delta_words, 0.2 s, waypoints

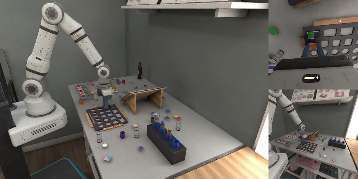R -172 544 990, 0 100 0, 43 0 -90, 23. Base. Camera 567, 0 40 92, 100 -1 0

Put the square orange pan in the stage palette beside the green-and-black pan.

R down 1 open 15 B500500500
